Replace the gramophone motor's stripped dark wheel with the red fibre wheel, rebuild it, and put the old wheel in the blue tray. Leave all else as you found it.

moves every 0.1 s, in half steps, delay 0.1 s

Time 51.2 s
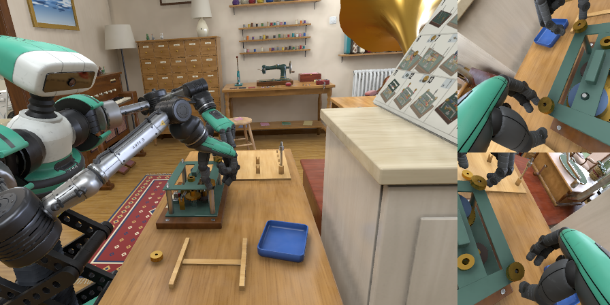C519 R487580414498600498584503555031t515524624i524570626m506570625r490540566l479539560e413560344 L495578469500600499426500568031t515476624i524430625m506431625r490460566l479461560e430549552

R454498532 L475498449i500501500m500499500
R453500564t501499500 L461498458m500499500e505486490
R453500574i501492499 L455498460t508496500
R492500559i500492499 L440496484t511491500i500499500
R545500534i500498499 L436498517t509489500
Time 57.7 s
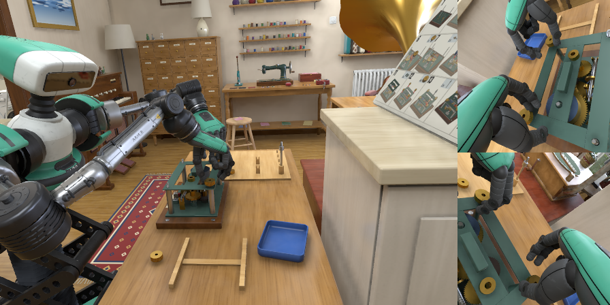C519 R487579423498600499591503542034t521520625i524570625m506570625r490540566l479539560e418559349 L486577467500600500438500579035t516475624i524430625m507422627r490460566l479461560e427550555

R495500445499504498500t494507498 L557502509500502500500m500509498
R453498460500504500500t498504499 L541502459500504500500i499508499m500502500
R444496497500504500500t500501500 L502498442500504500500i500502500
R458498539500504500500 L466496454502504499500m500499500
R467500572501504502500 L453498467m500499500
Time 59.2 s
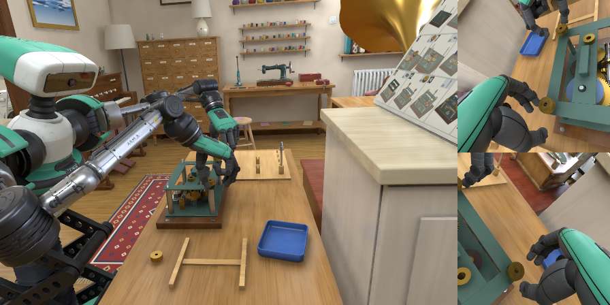C519 R487580415498600498595502532031t514523624i524570625m506570625r490540566l479539560e413560344 L495578469499600499446500584031t516476624i524430626m506431625r490460566l479461560e432551550

R462498544500504500500 L463496457501504497500i500500499e504490492
R472502574 L450498470i500499500m500499500
R473502580499502503500i501490499e537492536 L446500471498504501500
R509502554i500493499m501493499e536492539 L441498500498504501500t508489500
R556500517500504500500i500498500m500495499e533494538 L447498538500504500500
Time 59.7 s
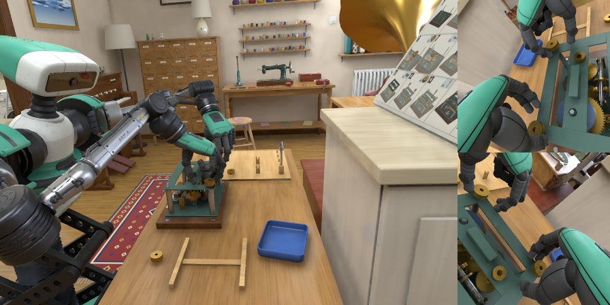C519 R479580426498600498596502528032t515524625i524570625m506572625r490540566l479539560e419558350 L487578460500600500449500586034t515479625i524430625m506430625r490460566l479461560e431549551

R556500486i500501500m500499500e513498515 L492500553500504500500t500498500
R531500460500504500500e489502487 L540504546t499501500
R519496443502504499500 L565498538500504500500
R516498440502504499500 L566500535m499509498
R484500451500504500500t496508498 L554502497500502500500i499506499m500508498
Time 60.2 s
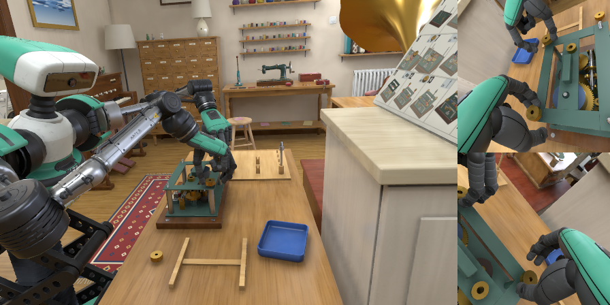C519 R489579417498600499597502525034t515521625i524570625m506570625r490540566l479539560e417558348 L492577470500600500452500588035t515476625i525424626m506429625r490460566l479461560e429551553

R450500468500504500500t499503499 L532502456501504502500i499508499m500502500
R459498509 L488500456i500502500
R494498546t501499500 L453498484m500499500e488492516
R510498551 L458500507i500499500m500499500
R505500528498500501500i500497500
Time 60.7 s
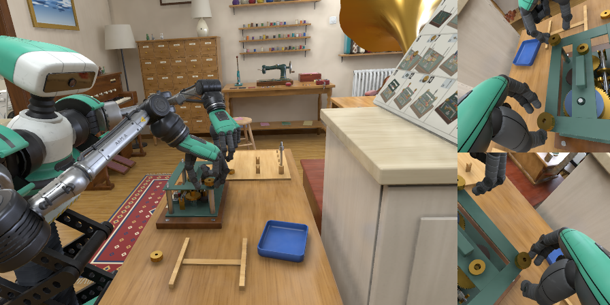C519 R484579419498600500597502523031t515524624i524571625m506570625r490540566l479539560e417559348 L490577465500600500453500588032t514477625i524431625m506431625r490460566l479461560e431550551

R501500504
hold
hold
hold
R499498503
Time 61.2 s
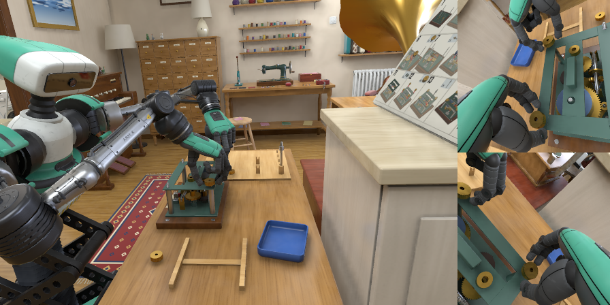C519 R484579421498600499597502523031t515524624i524570625m506570625r490540566l479539560e417559348 L489578465500600500453500588031t515476625i524430625m506430625r490460566l479461560e431550551

R499498503
hold
R500500500
L499500503
R500500500
Rt500504500i500495500m500495500 Lt500494500i500505500m500505500
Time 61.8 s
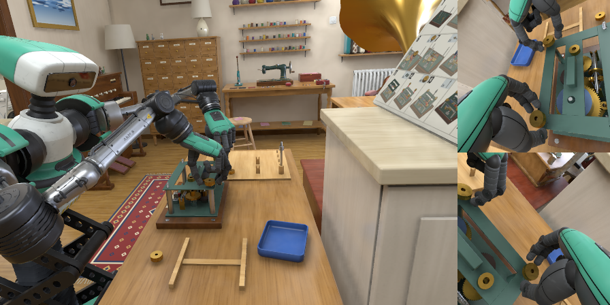C519 R484579421498600499597502523031t515524624i524570625m506570625r490540566l479539560e418559348 L489578466499600500453500588031t515476625i524430625m506430625r490460566l479461560e430550551

L500498500
Ri500495500m500495500 Lt500494500i500505500m500505500
Rt500503500i500495500m500495500 Lt500495500i500505500m500505500
Rt500503500i500495500m499500500 Lt500500499i500505500m500505500
Ri500495500 Lt500496498i499502499m500502499
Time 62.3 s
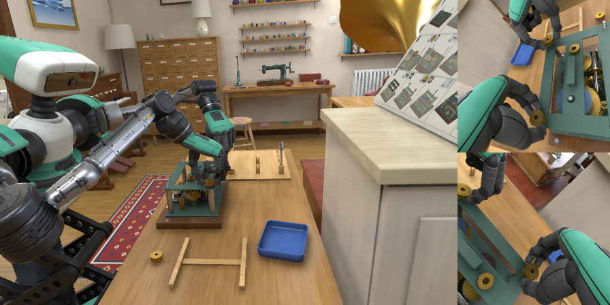C519 R485579421498600499597502523021t515528624i524563626m506565626r490540566l479539560e418559349 L490578466499600500453500588021t515471625i524436626m506436626r490460566l479461560e430550551

Ri500498499m500497499 Lt501488497i499503499m500503498r500500498l500500498
Rt501508498i499496498m500494498r500501498l500500498 Lt502481495i499506498m500506497r500500497
Rr500500497l501500497 Li499508498m499507497l501500497
Rt501510497i499495498m500494498 Lt501483495i499509497m499508497r500500497
Rt501510497r500500497l501501497 Lm499509497r500500497l501499497
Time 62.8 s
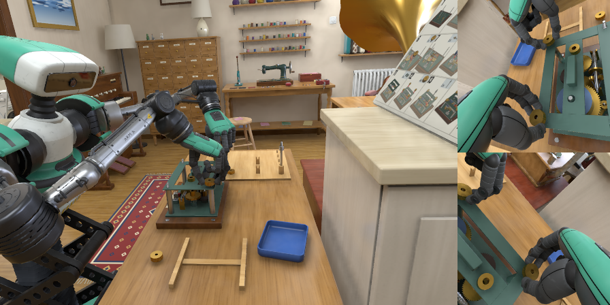C519 R485579421498600499597502523019t515529624i524562625m506564625r490540564l479539558e418559349 L490578466499600500453500588018t516469624i524436626m506436625r490460563l479461557e430550551

Rt501511497i499494498m500493498r500500497
Rl500500498 Lm500508497r500500497l500500498
Rt501511497i499493498r500500497l500500498 Ll500500498
Rt501512497l500500498 Lr500500497l500500498
Rm500493497r500501497l500501498
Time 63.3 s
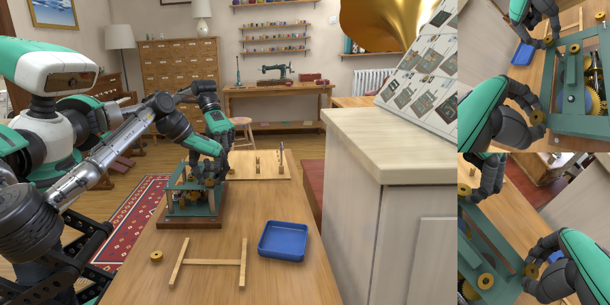C519 R485579421498600499597502523018t515530624i524561625m506564625r490540560l479540554e418559348 L490578466499600500453500588018t515469624i524437625m506437625r491460559l479460553e430550551

Rm500492497r500501497l500501498 Lr499499498l500499498
R497498499t501513496l500501498 L497498499
Rr500501498
Rl500501499 Lr500499499l500499499
Rt502514496i498492498m500491497r500501499 L499498498
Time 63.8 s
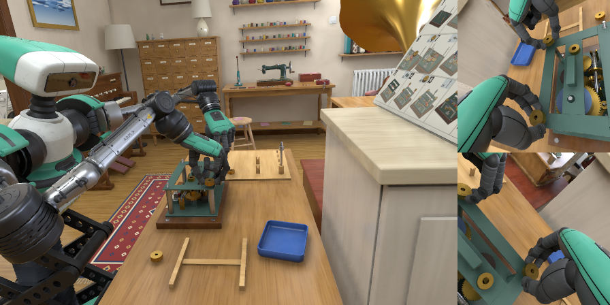C519 R485579421498600499597502523018t515530624i524562625m506564625r490542556l478542551e417559348 L489578466499600500453500588018t515469624i524437625m506437625r490459557l478459551e430550551

Rr499502499
R497498499500496500500t502515496 L499498498500496500500r500498499
R497498499500472500500 L497498499500472500500
R497498499500444500500e487502487 L497498499500444500500
R497498499499430498500 L497498499499428498500
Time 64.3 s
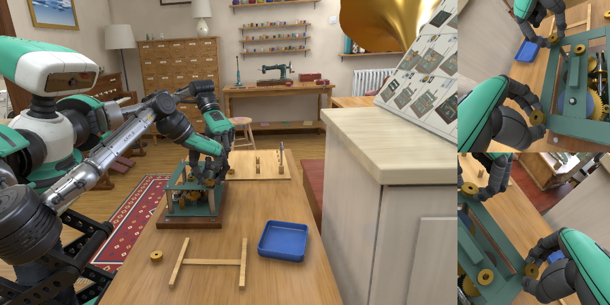C519 R484579421498600498588503547018t516530624i523562625m507564626r489543556l478542551e416559347 L489578465499600500432500574018t515469624i524437625m506437625r490457556l478458551e430549552

R499496498499428498500 L499496498499428498500
R499494498499440498500 L499496498500440500500
R500494500502454499500 L499494498502454499500
R500490500502474499500 L499488498502474499500
R500486500 L500482500
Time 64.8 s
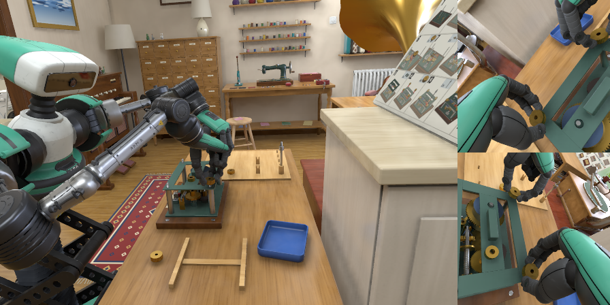C519 R484578421499600498563502578018t516530624i523562625m507564626r489543556l478542551e416561348 L489576465500600500409500542017t515469624i524437625m506437625r490457556l478458551e430545551

R500478500500502500500 L501476502
R502472499500506500500 L500470506e496484501
R515476493500510500500 L503472516500502500500
R528486489500514500500 L506480532
R548504485500520500500 L510502551500504500500
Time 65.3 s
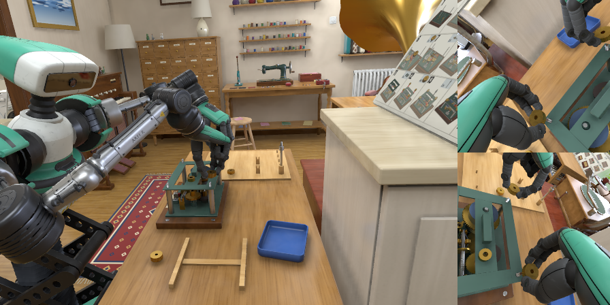C519 R487573419499600498567502574018t516530624i523562625m507563626r489543556l478542551e418559349 L490570468500600500409500542017t515469624i524437625m506437625r490457556l478458551e429542552

R559522481500524500500 L515522567
R561550480500528500500e507508508 L518538582500504500500
R556570480500532500500 L521546592500504500500
R547584483500534500500 L521550596501504502500
R540588487500534500500 L523552596501504502500e453520543
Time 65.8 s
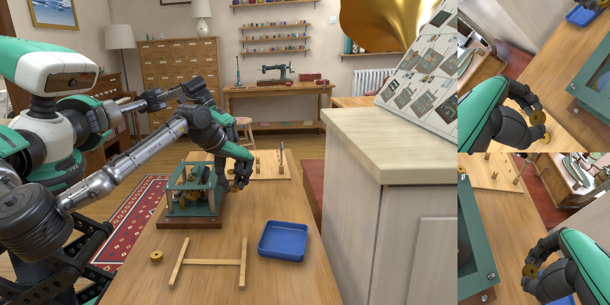C519 R502587415498600499584503555018t516530624i523562625m507563626r489543556l478542551e420562352 L495580490500600500411500545017t515469624i524437625m506437625r490457556l478458551e419549563

R532584489500530500500 L521552592500504500500
R524572490499526498500 L519550584500504500500
R515556493499520498500 L512556563500504500500
R508542498500516500500 L509558541500504500500
R502528499 L504554520
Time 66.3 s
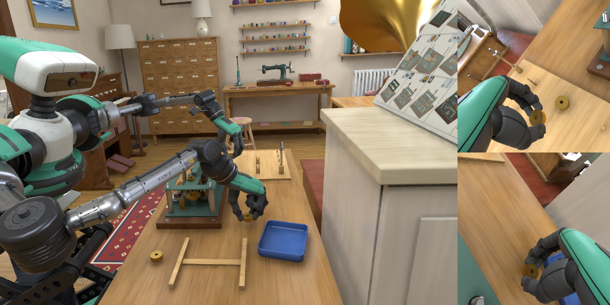C519 R507604413497600499593503536018t516530624i523562625m507563626r489543556l478542551e420568353 L499594508499600500412499548017t515469624i524437625m506437625r490457556l478458551e411554570

R500516500t500515496i499493498m499491496 L502544506
R498506501499500498500 L500530500t500483495i498508498
L497518499499500498500
hold
hold
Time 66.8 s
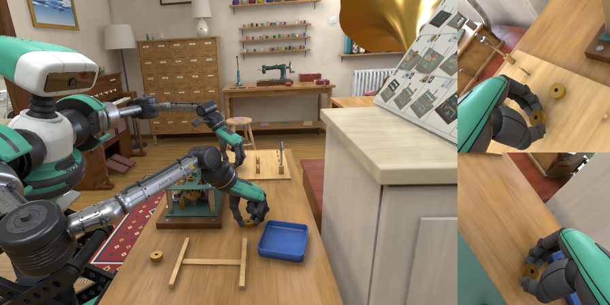C519 R507606413498600499594502535017t516530624i524561625m506563625r489543556l478542551e420569353 L499602509500600500413500549018t515469624i524437625m506437625r490457556l478458551e410556571

hold
Rt500512496i499495498m500493497 Lt500487496i499506498m500506497
Rt500504499i500498499m500498499 Lt500496499i500502499m500502499
Rt500499500i500501500m500501500 Lt500501500i500499500m500499500
Rt500499500i500501500m500501500 Lt500501500i500499500m500499500
Rt500498500i500502500m500502500 Lt500502500i500498500m500498500
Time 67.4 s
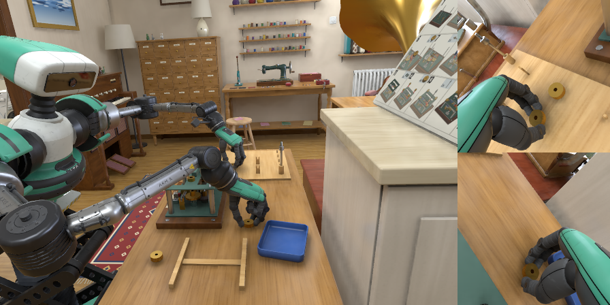C519 R507606413498600499594502535021t515528624i524563625m506565626r489543556l478542551e420569353 L499602509500600500413500549021t514471625i524435625m506435625r490457556l478458551e410556571

Rt500498500i500502500m500502500 Lt500502500i500497500m500498500
Rt500494500i500507500m500506500r500499501l500499501 L500500500t500506500i500494500m500494500r500501501l500501501
Rt500494500i500508500m500506500r500499502l500500503 Lt501507500i500494500m500494500r500501502
Rt500496500r500498506l501498505 Lt501505500r500502506l501502505
Rr500499504l501499503 Lr500501504l501501504
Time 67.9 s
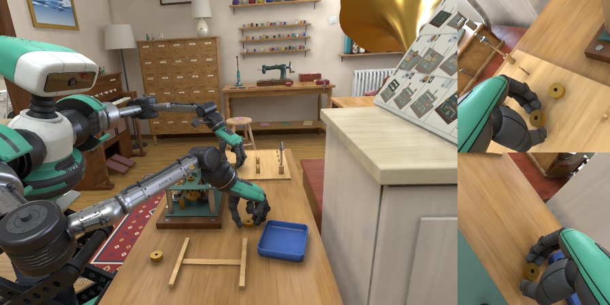C519 R507606413498600499594502535034t515522624i524571625m506571625r490542558l478541554e420569353 L499602509500600500413500549034t515478625i524429625m506429625r490458558l478460552e410556571

Rr501497504l501498505 L500498500r500502507l501502504
R500492500r500499505 L500492500r500501505l501502503
R500484500l501499503 L500482500
R498468501500502500500m501500500l500500502 L497464499m501500500r500500502l500500502
R497452503500506500500 L492450496
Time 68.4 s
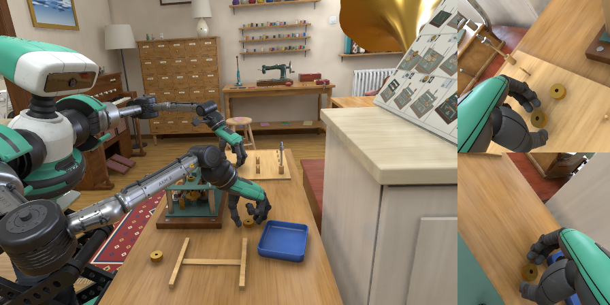C519 R507604413498600499594502535035t515522624i524572625m506572626r490540565l479539559e420568353 L499600509500600500413500549035t515479625i524428625m506428625r490460565l479462558e410556570

R489432510500512500500e507468502 L476438491
R476420518500516500500e509462503 L459434484l500499501
R464412531500518500500e511460507 L442426477e480474511
R452414541498520501500 L432422472
R443422550498522501500 L432424472
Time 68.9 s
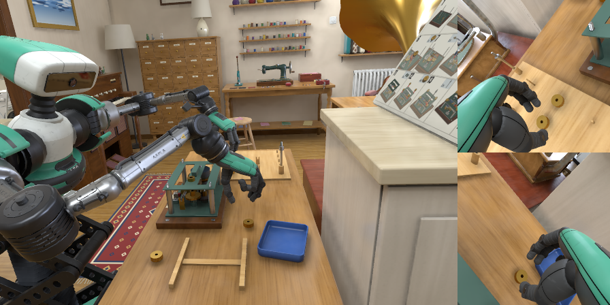C519 R501583419498600499598502520035t515522624i524572625m507572625r490540566l478539560e422559354 L488581504501600500413501549035t515479625i524428625m507428625r490460566l479461559e407551573

R434436555498522501500 L439434476
R428452563500520500500 L451446480
R425466566500520500500 L461460483
R427476566498520501500 L473480488
R431482560499518503500e521474537 L483498493
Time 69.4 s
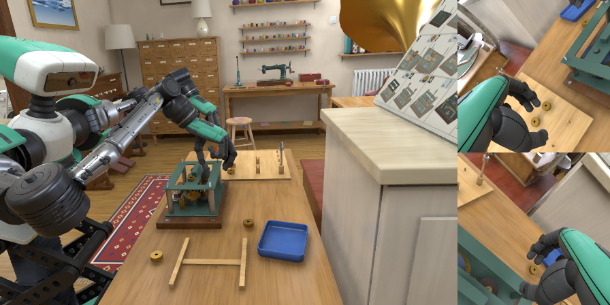C519 R485572432500600499600500503035t515522624i524572625m507572625r490540566l478539560e427553361 L477569499500600500413500549035t515479625i524428625m507428625r490460566l479461559e405548573

R445494550499514503500
R457504537501512502500
R474514523500508500500
R487516513500506500500
R495512504
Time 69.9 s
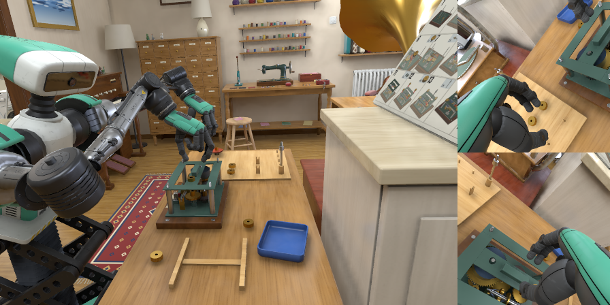C519 R474572442500600498600500491035t515522624i524572625m507572625r490540566l478539560e430551367 L476569499500600500413500549035t515479625i524428625m507428625r490460566l479461559e404548574

hold
hold
hold
R500504500t500501500i500499500m500499500
R501510502t500506499i500497499m499497499l501500499
R501518502501500502500t500502500i500498500m500497500l501500500
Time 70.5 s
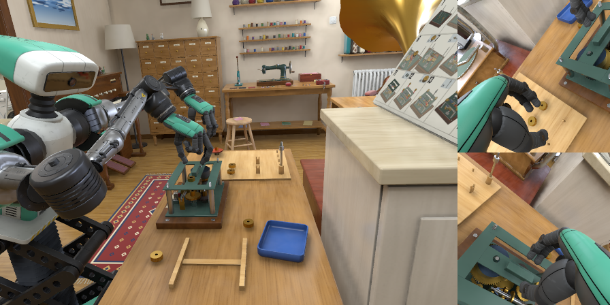C519 R473574443499600498600500491034t515522624i524571625m507571625r490540566l478539560e430552367 L476569499500600500413500549035t515479625i524428625m507428625r490460566l479461559e404548574

R500524500t500503500i500498500m500498500
R500524500t500508499i499496500m500496499r500501498l500500498
R500520500t500501500i499500500m500499500r500500501l500500501
R500514500t500498500i500500501m500501500l500500501
R500508500l500500501
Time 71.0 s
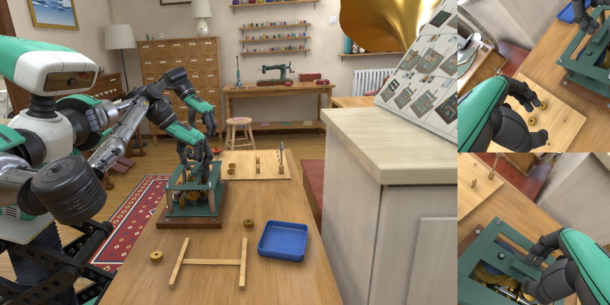C519 R474579443499600498600501491024t515529624i523568625m506567625r490540565l479539559e430555366 L476569499500600500413500549035t515479625i524428625m507428625r490460566l479461559e404548574

R500504500i501500500
hold
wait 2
Rt500502500i500497500m500497500
Rt500504500i500495500m500495500
hold
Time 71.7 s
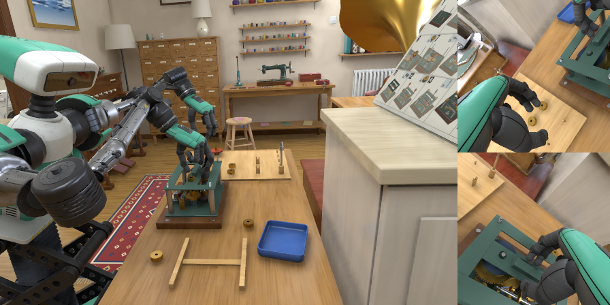C519 R474580443499600498600501491027t515525624i524567625m506568625r490540566l478539560e430555366 L476569499500600500413500549035t515479625i524428625m507428625r490460566l479461559e404548574

Rt500503500i500495500m500495500
Rt500503500i500495500m500495500
Ri500495500m500495500
Rt500503500i500495500m500495500
Rt500503500i500498500m500495500
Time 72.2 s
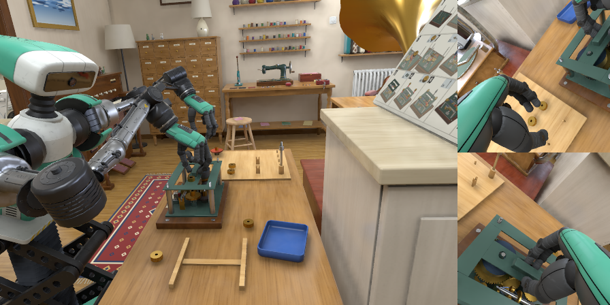C519 R474580443499600498600501491014t515530624i524560626m506560625r490540566l478539560e430555366 L476569499500600500413500549035t515479625i524428625m507428625r490460566l479461559e404548574

Rt500503501i499500500m500500499
Rt500504501m500501500
Rt500507498i499494498m499495498r500500499l501500499
Rt501516494i498489496m499489496r500500497l501500497
Rt502523490i498485495m499485494
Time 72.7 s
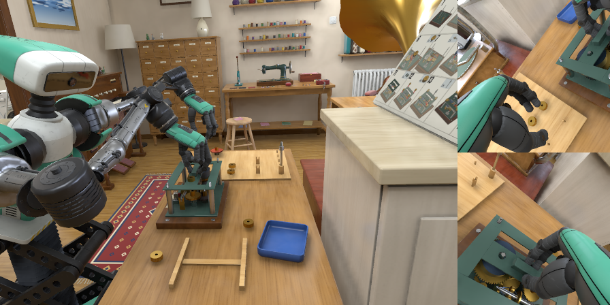C519 R474580443499600498600501491010t515533625i524559626m506559625r490540566l479539559e430555366 L476569499500600500413500549035t515479625i524428625m507428625r490460566l479461559e404548574

Rm499488494r500500497
Rt503524490i498487495m499487494r500500497l501500498
Rl501500498
Ri497487495r500500497l500500498
R497498499r500500497l500500498 Lt500496500i500502500m500503500
R497492499 Lt500495500i500505500m500505500
R497486499r500501497l500501498
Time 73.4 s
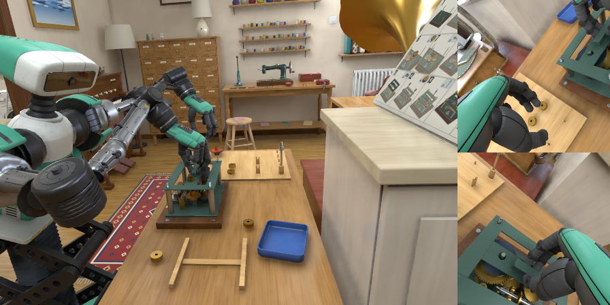C519 R474580443499600498600501491008t515534624i523557625m505557625r490540560l479539554e430555366 L476569499500600500413500549033t515477625i524429625m507430625r490460566l479461559e404548574

R498482501 Lt500496500i500501500m500502500
R498478501 Lt500491498i499503499m499504499r500500498l500500499
R498472501t502523491r500501499l500501499 Lt500499500i500501500m499500500r499500500l501500500
R497468499500498500500 Lt500502500r500500501
R498460494 Lr500500501l500500501
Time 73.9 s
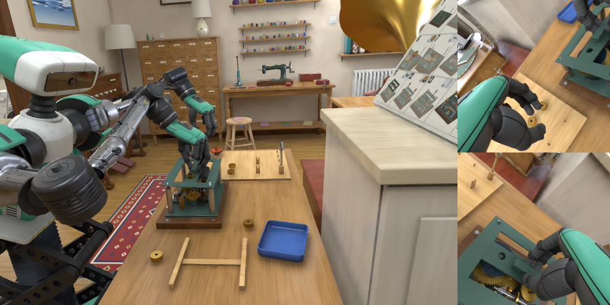C519 R474575443498600498600501491008t515534624i523558626m505558626r490541557l478541552e430553367 L476569499500600500413500549022t515471624i524434625m506434625r490460566l479461559e404548574

R499458485500496500500i498486495m500486493r500501499l500501499 L497498499m501499500
R504462473500496500500 L497494497
R507470462500496500500 L498488492
R509484449500496500500r499502499e478496459 L498482480
R511496437499494498500e471502449 L497482465
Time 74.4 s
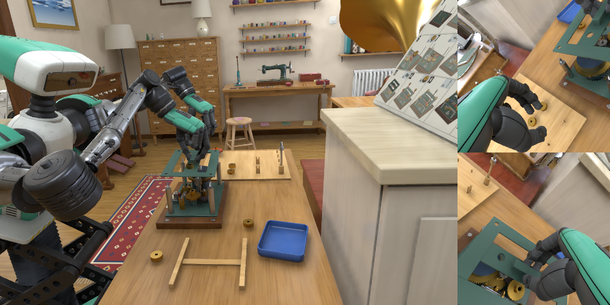C519 R475568437498600498600502495008t515534624i524557626m506557626r490542556l478542551e427551361 L475568498500600499413500549025t515473624i524433625m507433625r490460566l478461560e406547573

R515506424500492500500e461512439 L495488441502498499500e540482474
R518506414500492500500e454516437 L496494422502496499500
R516508408500492500500e449516439 L493496408500496500500
R516508408500492500500e448516443 L493500401500496500500
R517510410500492500500e447514448 L492500397
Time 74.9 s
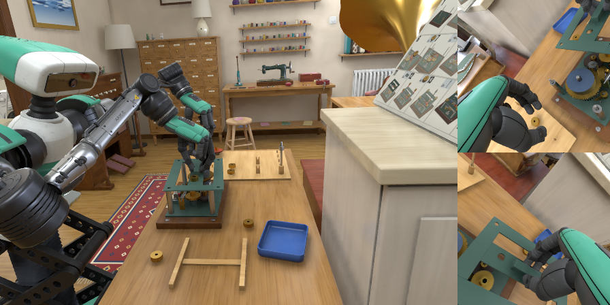C519 R479571416498600498600502501008t515534624i524557626m506557626r489543556l478542551e415555346 L475566480500600500412500547025t515473624i524433625m507433625r490460566l478461560e419542562

R517510410500492500500e447512454 L493502395500496500500
R517512410500492500500e447510458 L494500397
R516516413500492500500e448508462 L492498397499496498500
R516530419499492498500 L493500399
R514540428499494498500 L494500403499496498500
